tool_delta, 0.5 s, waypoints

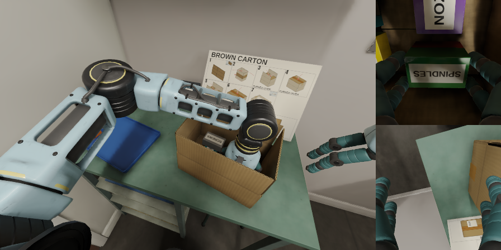R 311 274 132, 0 100 0, -85 0 52, 112, tips 18 -66 131, 19 66 131, -19 66 131, -19 -66 131. L 144 443 230, -1 100 0, 85 0 -53, 71, tips 19 42 131, 19 -45 131, -19 -45 131, -19 42 131. Base. Head 18 46. Camera 513, 0 72 70, 100 0 0

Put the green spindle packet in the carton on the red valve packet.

R500500500500500500500t500500500i500500500m500500500r500500500 L500500499500500500515t500508500i500494500m500494500r500510500 B500500500
